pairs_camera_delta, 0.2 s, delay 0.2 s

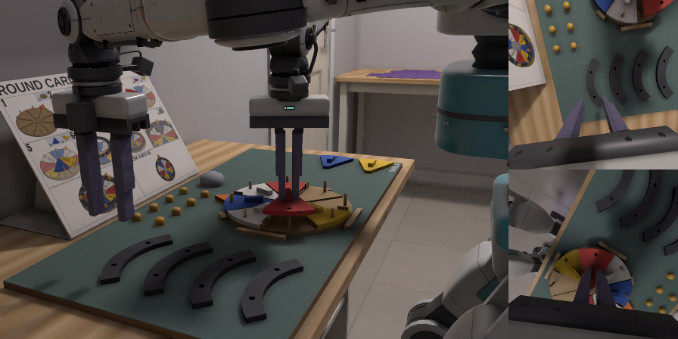R 60 39 855, 2 96 29, -100 0 5, 11. L -206 56 707, 2 96 29, 90 11 -42, 43. Base. Camera 359, -2 -96 -29

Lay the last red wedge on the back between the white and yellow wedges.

R: position x=+0 y=+10 z=+3 grip=-2 | L: position x=+0 y=+0 z=+0 | base forward=+0 left=+0 turn_left=+0.0
